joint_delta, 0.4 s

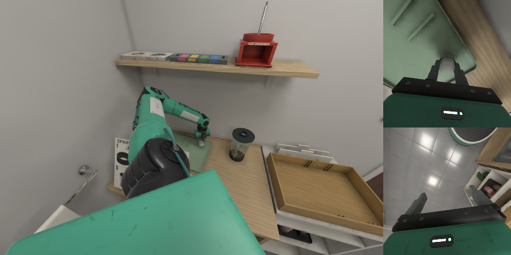R joints 29 67 -32 124 -107 100 -136, 442 -371 218, 0 0 -100, 0 100 0, 110. L joints 49 86 -85 83 92 -54 -95, 402 690 46, -1 0 -100, 100 -1 -1, 36. Torso joints 764. Base. Head 68 39. Camera 86 81 747, 28 72 -63, 93 -37 0

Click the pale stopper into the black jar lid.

R500500500499500500500500 L556527570574472374556490 B500500500
